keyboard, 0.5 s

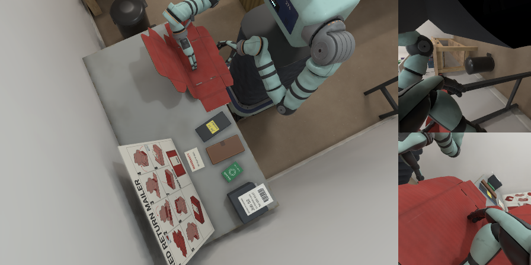R -43 968 526, 0 100 -2, 42 -2 -91, 81, tips 12 -22 96, 18 98 99, 3 101 97. L 112 1021 565, -58 75 -32, 45 -3 -89, 72, tips 13 3 104, 18 -82 105, 4 -82 105. Base. Camera 1772, 0 98 18, 100 0 0

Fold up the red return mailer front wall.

R> thumb 0 -1 0 index -1 1 -1 middle 0 2 -1 L> a4 r10 s2
